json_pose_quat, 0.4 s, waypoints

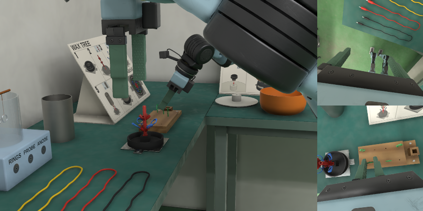R 522 -400 80, 54 -3 -84, -1 -100 3, 20. L 459 259 292, 0 0 -100, 0 -100 0, 110. Base. Camera 309 859 416, 17 -95 -26, -98 -17 -2
{"right": {"position": [0.522, -0.400, 0.080], "rotation": [0.015, 0.959, -0.001, 0.283], "gripper": 0.020}, "left": {"position": [0.459, 0.259, 0.292], "rotation": [0.001, 1.000, 0.000, 0.000], "gripper": 0.110}, "base": [0.000, 0.000, 0.000]}

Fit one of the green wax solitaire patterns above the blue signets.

{"right": {"position": [0.533, -0.330, 0.124], "rotation": [0.031, 0.956, 0.230, 0.177], "gripper": 0.017}}
